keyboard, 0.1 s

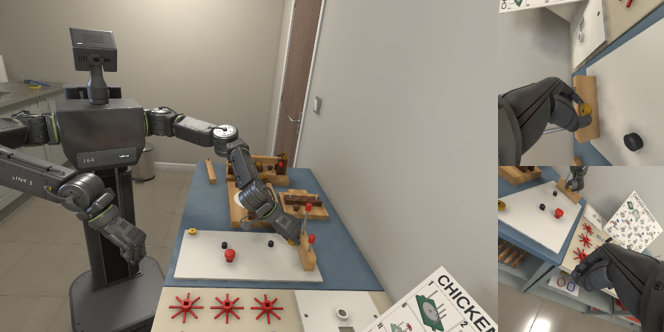R -235 508 530, 0 100 0, 99 0 -13, 0, tips 12 36 103, 20 42 105, 5 43 105, -9 35 51, -18 34 46. L 185 549 694, 38 82 43, -76 0 65, 9, tips 13 -25 104, 13 -56 105, 5 -37 54, -8 -34 49, -18 -34 44. Base. Camera 1469, 4 41 91, 100 -10 0

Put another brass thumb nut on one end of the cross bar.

L> r25 s1 x9
